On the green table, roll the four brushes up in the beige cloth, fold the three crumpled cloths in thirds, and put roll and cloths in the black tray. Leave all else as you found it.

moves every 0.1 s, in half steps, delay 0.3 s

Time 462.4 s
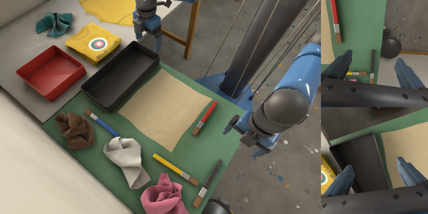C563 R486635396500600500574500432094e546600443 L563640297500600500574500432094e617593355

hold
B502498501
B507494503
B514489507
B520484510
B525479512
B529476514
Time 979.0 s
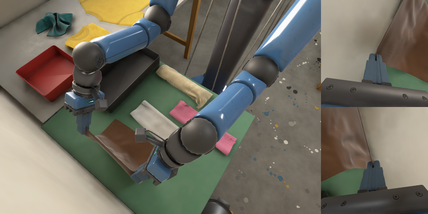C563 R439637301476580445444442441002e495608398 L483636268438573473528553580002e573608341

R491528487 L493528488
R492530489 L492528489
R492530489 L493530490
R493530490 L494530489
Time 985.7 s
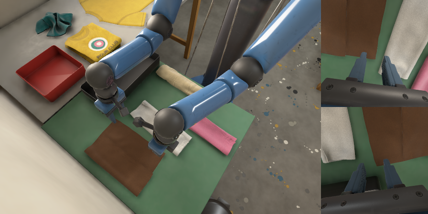C563 R459663328503600493440496420040e497620399 L500663298492600502559503581036e567617346

R500500500 Le499514498
hold
hold
hold
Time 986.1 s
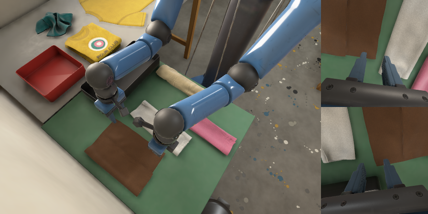C563 R459663328503600493440497420040e497624398 L500663298492600502559503581036e566621346

hold
R500512500 L500512500
R500524500 L500524500499500498497
R499532498502500499500 L499532498501500497500
R499532498 L499532498
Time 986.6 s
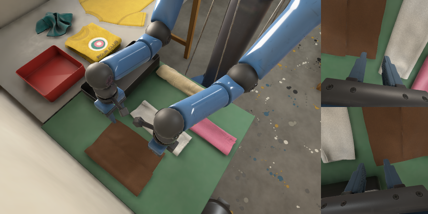C563 R458663328503600493440497420040e497624398 L500663298492600502559503581036e566622345

R499526498 L499526498
R502522499500498500500 L500522500
R502516499 L500516500499500498500
R501512502 L500512500
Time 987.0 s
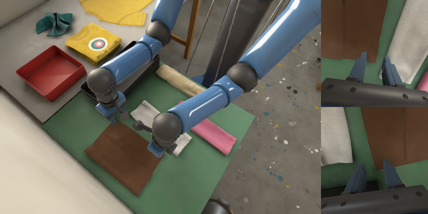C563 R458669328504600494440498420040e497625398 L500669298494600502559502581036e566622345

R500510500 L500508500
R500506500 L501506502
R500502500 L500502500
hold
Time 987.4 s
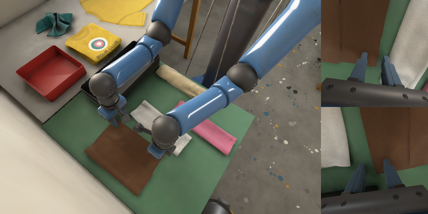C563 R458673328504600494441498419040e497625399 L500673297494600502559502581033e566622346

hold
hold
L500502500
R500502500 L500504500
R500506500 L500504500
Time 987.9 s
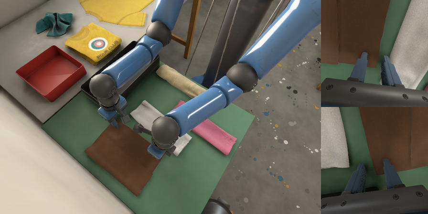C563 R458674327504600494441498419040e497625399 L500674297494600502559502581033e566622346

R500506500 L501506502
R500506500 L501506502
R503506501 L500506500
R502508499500500500496 L500506500500500500496
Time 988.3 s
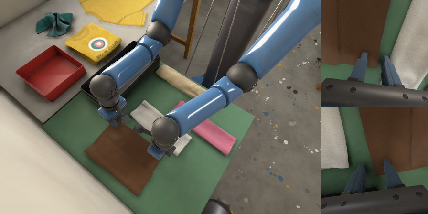C563 R458675327504600494441498419040e497625399 L500675297494600502559502581033e566622346

R499508498 L497506499
R498508496502500499500
R497508495 L498506496502500499496
R497508495 L498506496
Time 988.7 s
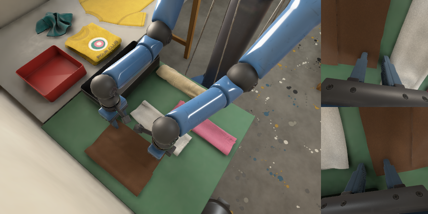C563 R458675327503600494441497419040e497625399 L500675297494600501559503581031e566622346

R497508495501500497496 L498506496502500499496
R495508496
R496508497502500499496 L498508496503500501496
R498508496 L495508496
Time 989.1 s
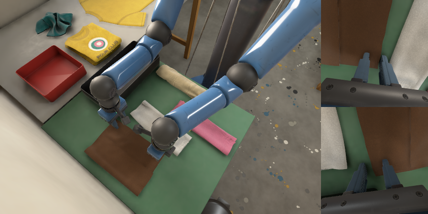C563 R458675327503600494441497419032e497624398 L499675297494600501559503581021e566621345

R498508496500500500496 L497508495500500500496
R497508495 L497506495
R496508497501500497496 L498506496502500499497
R495508496 L497508495
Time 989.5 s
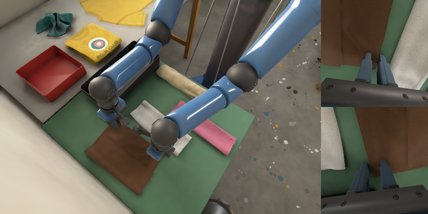C563 R457675326503600494441497419023e496623397 L499675296494600501559503581013e565620344

R495508496502500499496 L497508495500500500497
hold
R498508496500500500496 L498508496502500499497
R496508497
